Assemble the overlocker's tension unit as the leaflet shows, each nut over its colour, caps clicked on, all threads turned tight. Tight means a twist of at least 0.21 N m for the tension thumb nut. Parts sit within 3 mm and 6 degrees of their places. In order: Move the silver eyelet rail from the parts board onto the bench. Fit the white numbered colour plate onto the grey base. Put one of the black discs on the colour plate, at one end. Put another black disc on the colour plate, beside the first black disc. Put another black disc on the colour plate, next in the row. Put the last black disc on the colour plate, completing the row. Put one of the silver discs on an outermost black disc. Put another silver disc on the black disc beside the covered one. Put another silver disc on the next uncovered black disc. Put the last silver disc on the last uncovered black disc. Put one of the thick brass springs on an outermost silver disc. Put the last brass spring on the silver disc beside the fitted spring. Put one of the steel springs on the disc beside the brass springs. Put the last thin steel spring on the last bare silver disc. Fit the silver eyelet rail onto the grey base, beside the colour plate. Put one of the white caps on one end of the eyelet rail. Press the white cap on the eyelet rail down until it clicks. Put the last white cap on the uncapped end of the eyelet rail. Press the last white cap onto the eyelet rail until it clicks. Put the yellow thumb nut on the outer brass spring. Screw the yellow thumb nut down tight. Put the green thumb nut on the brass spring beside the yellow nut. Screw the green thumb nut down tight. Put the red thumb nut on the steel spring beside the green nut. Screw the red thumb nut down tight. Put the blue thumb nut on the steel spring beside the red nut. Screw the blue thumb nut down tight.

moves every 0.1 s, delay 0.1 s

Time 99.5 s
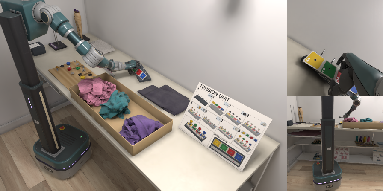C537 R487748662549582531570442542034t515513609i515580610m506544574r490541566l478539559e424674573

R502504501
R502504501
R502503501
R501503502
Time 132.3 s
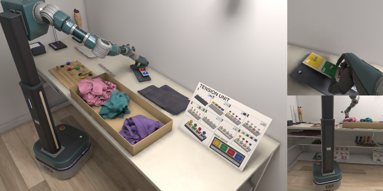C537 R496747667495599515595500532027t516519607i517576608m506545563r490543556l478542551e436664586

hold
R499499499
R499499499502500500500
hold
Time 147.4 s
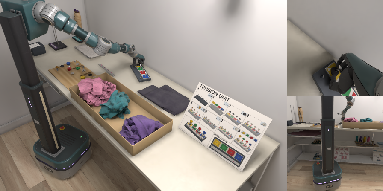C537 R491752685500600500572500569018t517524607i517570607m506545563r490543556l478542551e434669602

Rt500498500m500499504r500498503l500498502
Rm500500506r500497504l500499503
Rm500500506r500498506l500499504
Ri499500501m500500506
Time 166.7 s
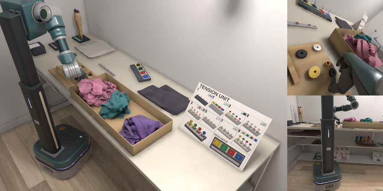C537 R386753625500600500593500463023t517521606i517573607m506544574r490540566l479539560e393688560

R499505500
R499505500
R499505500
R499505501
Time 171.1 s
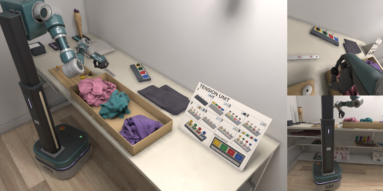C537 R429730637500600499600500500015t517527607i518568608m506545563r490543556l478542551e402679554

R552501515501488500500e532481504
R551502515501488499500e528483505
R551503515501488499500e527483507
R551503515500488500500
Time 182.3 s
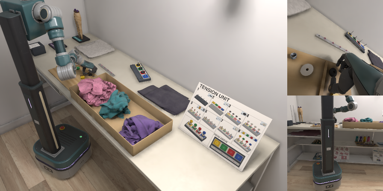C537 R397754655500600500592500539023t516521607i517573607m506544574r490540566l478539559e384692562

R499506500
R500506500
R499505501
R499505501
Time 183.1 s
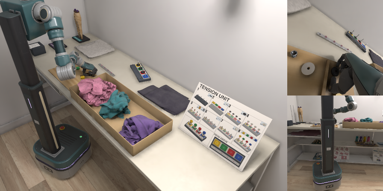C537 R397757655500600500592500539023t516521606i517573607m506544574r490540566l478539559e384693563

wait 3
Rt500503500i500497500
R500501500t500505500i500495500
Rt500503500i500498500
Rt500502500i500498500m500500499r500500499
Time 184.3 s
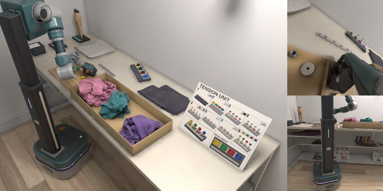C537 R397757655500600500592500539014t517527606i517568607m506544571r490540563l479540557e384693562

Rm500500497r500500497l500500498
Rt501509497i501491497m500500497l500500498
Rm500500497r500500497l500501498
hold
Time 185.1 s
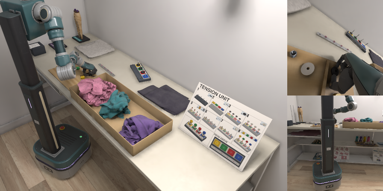C537 R397757654500600500592500539014t517527606i517568607m506544564r491541557l478541552e384692562

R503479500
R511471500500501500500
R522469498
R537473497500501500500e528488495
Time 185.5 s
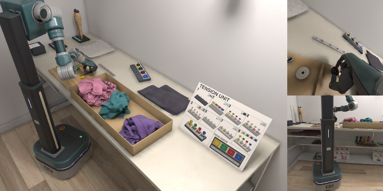C537 R402746654500600500592500538015t517527606i517568608m506545563r490542556l478542551e387691561

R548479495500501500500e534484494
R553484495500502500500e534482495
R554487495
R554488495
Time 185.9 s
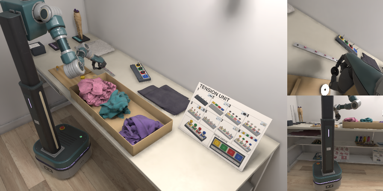C537 R423739652500600500593500537014t517527606i517568608m506545563r490542556l478542551e400684559

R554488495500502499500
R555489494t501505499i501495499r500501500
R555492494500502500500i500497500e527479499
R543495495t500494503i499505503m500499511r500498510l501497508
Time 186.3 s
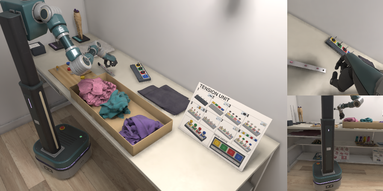C537 R445736649500600500594500535000t518538603i519557604m506545563r490542556l478542551e411676558

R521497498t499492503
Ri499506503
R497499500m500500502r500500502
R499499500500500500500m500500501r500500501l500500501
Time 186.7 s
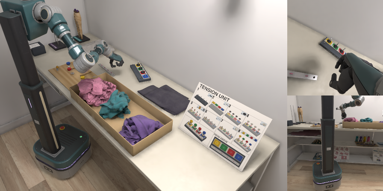C537 R451735649500600500594500534009t518530606i518564608m506544574r490540566l479539559e414674558

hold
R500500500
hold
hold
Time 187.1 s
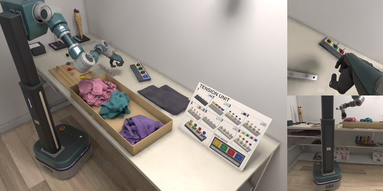C537 R451735649499600500594501534009t518530606i518564608m506543574r490540566l479539560e414674558

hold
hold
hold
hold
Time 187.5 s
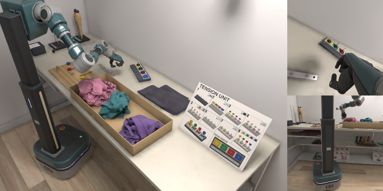C537 R451735649499600500594501534009t518530606i518564608m506543574r490540566l479539560e414674558

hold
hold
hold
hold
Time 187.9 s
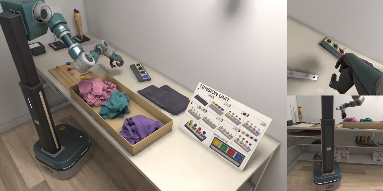C537 R451735649499600500594501534009t518530606i518564608m506543574r490540566l479539560e414674558

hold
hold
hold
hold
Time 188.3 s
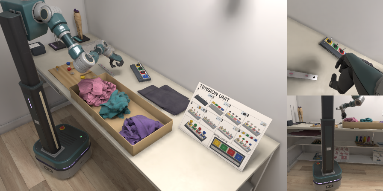C537 R451735649499600500594501534009t518530606i518564608m506543574r490540566l479539560e414674558

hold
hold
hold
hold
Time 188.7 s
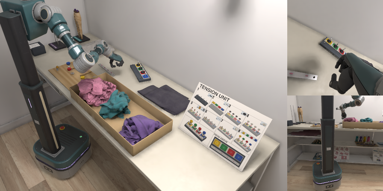C537 R451735649499600500594501534009t518530606i518564608m506543574r490540566l479539560e414674558

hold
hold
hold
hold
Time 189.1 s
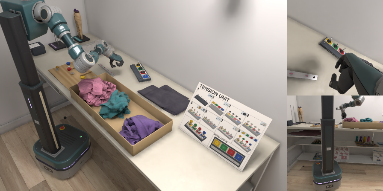C537 R451735649499600500594501534009t518530606i518564608m506543574r490540566l479539560e414674558

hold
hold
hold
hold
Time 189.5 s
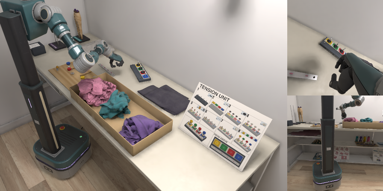C537 R451735649499600500594501534009t518530606i518564608m506543574r490540566l479539560e414674558

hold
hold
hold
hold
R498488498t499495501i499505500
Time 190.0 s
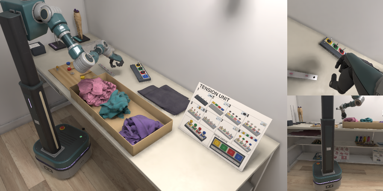C537 R451735649499600500594501534009t518530606i518564608m506543574r490540566l479539560e414674558

R498476497t499491501i499508499
R498463494
R498457490t500496500
R497457482500499500500t500499499
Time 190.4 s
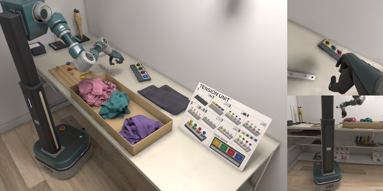C537 R451724647499600501594500534021t517522607i517572607m506543574r490540566l479539560e417668554

R495465473e499468471
R493477464
R492486460499499499500
R494492466
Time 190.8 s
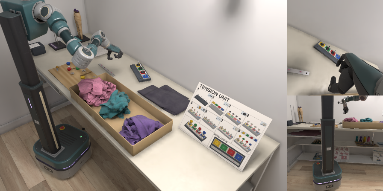C537 R449712635499600501594500535022t517521606i517572607m506543574r490540566l479539560e412657541

R496495476e474497481
R498498489e483502491
hold
R500500501
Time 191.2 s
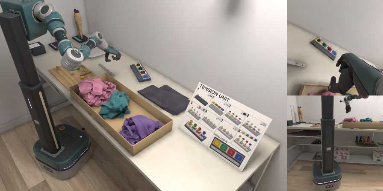C537 R448710626500600500593500536022t517521606i517572607m506543574r490540566l479539560e404657536

hold
hold
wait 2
R498500501
hold
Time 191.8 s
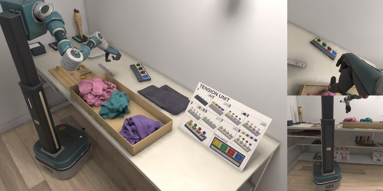C537 R448710626500600500593500536022t517521606i517572607m506543574r490540566l479539560e404657536

hold
hold
B499502498
B496507493
B492516485
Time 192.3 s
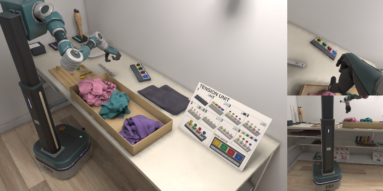C537 R448710625500600500594500535022t517521606i517572607m506543574r490540566l479539560e403657536

B487526477
B483535469
B480542462
R498499500 B477549455
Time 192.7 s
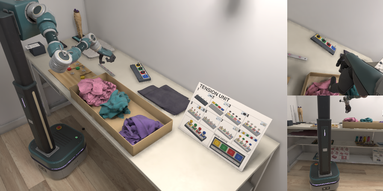C537 R434710616500600500596500527022t517521606i517572607m506543574r490540566l479539560e382657531

B475555450
B472559446
B471563442
B470566440
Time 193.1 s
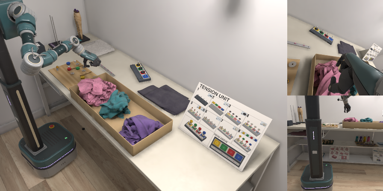C537 R408710602500600500599500512022t517521606i517572607m506543574r490540566l479539560e344657525

B470568438
B470567439
B471566440
B472563442
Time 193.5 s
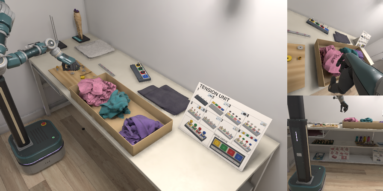C537 R375710591500600500600500495022t517521606i517572607m506543574r490540566l479539560e299657526

B473559445
B475554450
B477548456
B480542462
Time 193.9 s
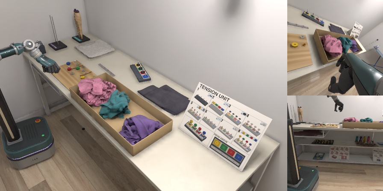C537 R347710585500600500598500480022t517521606i517572607m506543574r490540566l479539560e262657533

B483534469
B488525477
B492516485
B496508492
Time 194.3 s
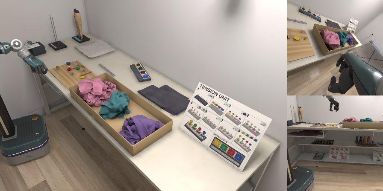C537 R332710585500600500596500473022t517521606i517572607m506543574r490540566l479539560e244657538

hold
hold
hold
hold
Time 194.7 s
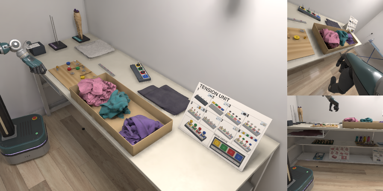C537 R332710584500600500596500473022t517521606i517572607m506543574r490540566l479539560e243657538

hold
hold
R500502501
R500506500e499505500
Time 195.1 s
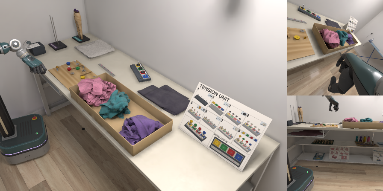C537 R332710585500600500596500473022t517521606i517572607m506543574r490540566l479539560e243657538

R500510501e499510500
R499513501e499514499
R499515501e499516499
R499519501e499519500
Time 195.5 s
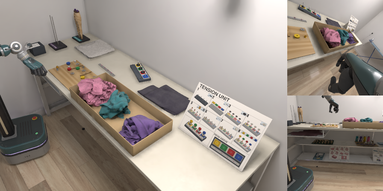C537 R332716584500600500596500473022t517521606i517572607m506543574r490540566l479539560e243662538

R500521501e499521500
R500525501e499523500
R500528501e499524501
R500525501e499522501
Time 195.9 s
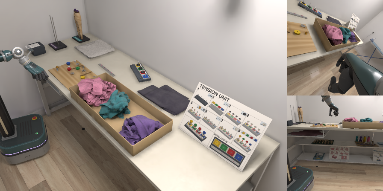C537 R332726584500600500596500473022t517521606i517572607m506543574r490540566l479539560e243672539

R499521501e499520500
R499519501e500520499
R500522501e500522500
R500521501e500522500
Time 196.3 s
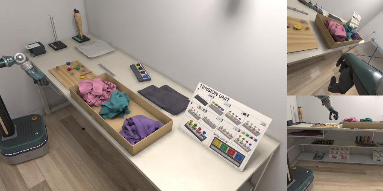C537 R332735584500600500596500473022t517521606i517572607m506543574r490540566l479539560e243681539

R500523501e499522500
R499521501e499521500
R499520501e500521500
R500521501e500522500
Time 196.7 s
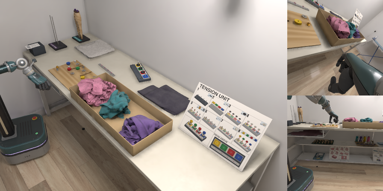C537 R332744584500600500596500473022t517521606i517572607m506543574r490540566l479539560e243690539

R500522501e500522500
R500523501e500522500
R499521501e500522500
R499523501e500523500
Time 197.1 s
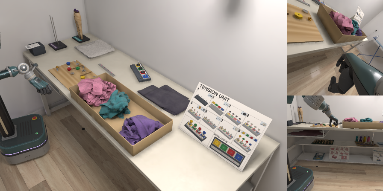C537 R332753584500600500596500473022t517521606i517572607m506543574r490540566l479539560e243699539

R500524501e499523500
R500522501e500522500
R500521501e500521500
R499521501e499521500
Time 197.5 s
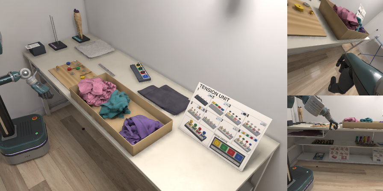C537 R332762585500600500596500473022t517521606i517572607m506543574r490540566l479539560e243708539

R499521501e499521500
R500520501e500521500
R500520501e500521500
R500521501e500521500
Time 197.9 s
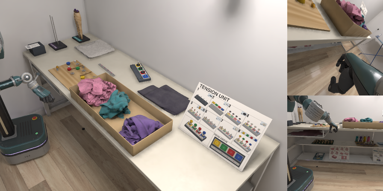C537 R332771585500600500596500473022t517521606i517572607m506543574r490540566l479539560e243717539

R499522501e499521500
R500521501e500521500
R500520501e500520500
R500519501e500519499
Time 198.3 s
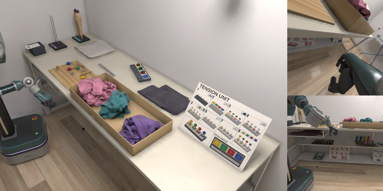C537 R332780585500600500596500473022t517521606i517572607m506543574r490540566l479539560e243725539

R500520500e499520499
R500521500e499522500
R499521501e499522500
R499522501e500522500
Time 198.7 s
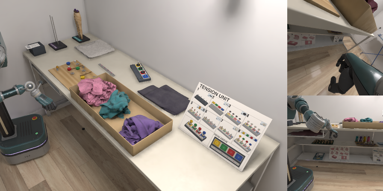C537 R332788585500600500596500473022t517521606i517572607m506543574r490540566l479539560e243734539

R499522501e500522500
R500523501e500522500
R500522501e500521500
R500521501e500521500
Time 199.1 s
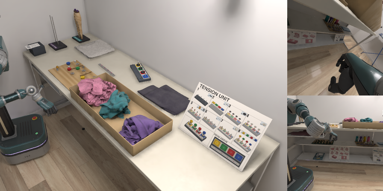C537 R332797585500600500596500473022t517521606i517572607m506543574r490540566l479539560e243743539

R500520500e499521500
R500520500e499521500
R500519501e500520499
R499517501e500519499
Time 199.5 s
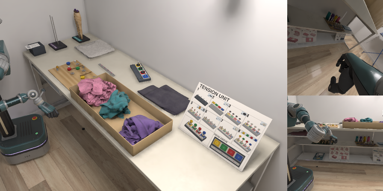C537 R332806585500600500596500473022t517521606i517572607m506543574r490540566l479539560e243752539

R499513501e500516499
R499509501e500511499
R500505501e500506500
hold
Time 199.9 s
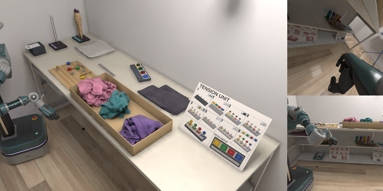C537 R332810585500600500596500473022t517521606i517572607m506543574r490540566l479539560e243757538

R500501500
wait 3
R500501501
R500504501e500504500
R500508501e500508500
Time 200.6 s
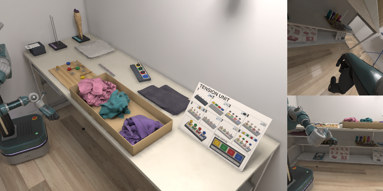C537 R332810585500600500596500473022t517521606i517572607m506543574r490540566l479539560e243757539

R500512501e500512499
R500515501e500515499
R499518500e499519500
R499521500e499522500
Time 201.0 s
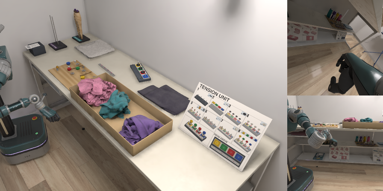C537 R332816585500600500596500473022t517521606i517572607m506543574r490540566l479539560e243763538

R499525501e499524500
R500528501e499525501
R500527501e499524501
R500523501e499522500
